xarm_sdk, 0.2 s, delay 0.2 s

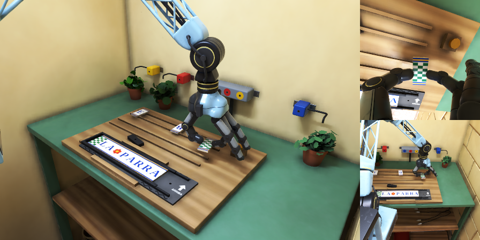R 691 -165 895, 3 -5 -100, 47 -88 5, 27, tips 0 -26 158, 30 113 166, 0 24 160, -30 112 167. Camera 231 -704 1330, 49 75 -45, 84 -55 1
arm.set_servo_cartesian([691.3, -165.4, 895.5, 177.0, -0.1, 28.1])
arm.set_gripper_position(150)
arm.move_thumb(0.0, -26.3, 158.0)
arm.move_index(30.3, 113.1, 166.2)
arm.move_middle(0.0, 23.9, 160.3)
arm.move_ring(-30.3, 112.2, 166.7)

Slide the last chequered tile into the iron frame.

arm.set_servo_cartesian([653.9, -179.0, 895.9, 176.5, 0.0, 66.8])
arm.set_gripper_position(66)
arm.move_thumb(0.0, -23.5, 156.5)
arm.move_index(30.3, 113.4, 165.9)
arm.move_middle(0.0, 20.9, 159.3)
arm.move_ring(-30.3, 112.4, 166.6)
